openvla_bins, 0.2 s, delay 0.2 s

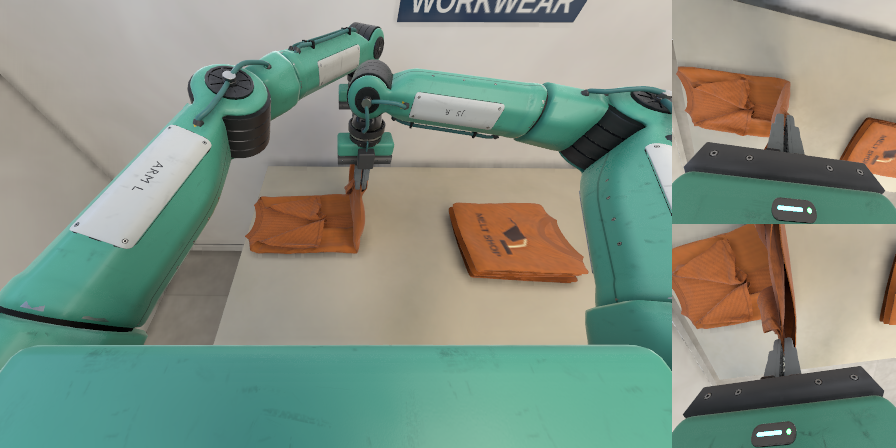R 59 -99 542, 1 61 79, 100 -1 0, 3. L 63 -282 675, 0 60 80, 100 0 0, 3. Base. Head 0 53. Camera 664, 0 -60 -80

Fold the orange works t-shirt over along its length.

128 128 128 128 128 128 3 128 128 128 128 128 128 4 127 129 128 128 128
